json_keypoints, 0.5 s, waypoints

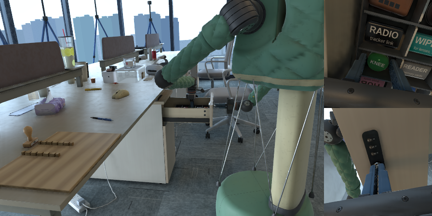R 450 -251 605, 87 49 0, 0 0 -100, 4. L 664 -252 556, 2 -5 -100, -49 87 -5, 47. Base. Camera -412 1295 1140, 64 -71 -29, -75 -66 -5
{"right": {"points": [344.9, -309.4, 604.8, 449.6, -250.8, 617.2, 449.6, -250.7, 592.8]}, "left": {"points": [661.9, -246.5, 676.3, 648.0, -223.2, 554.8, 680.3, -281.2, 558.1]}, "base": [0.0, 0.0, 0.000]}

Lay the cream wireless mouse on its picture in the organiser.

{"right": {"points": [345.3, -310.7, 604.7, 449.9, -251.9, 614.3, 449.8, -251.9, 594.2]}, "left": {"points": [669.2, -219.9, 790.0, 652.4, -198.1, 668.6, 691.2, -252.0, 671.7]}, "base": [0.0, 0.1, 0.000]}
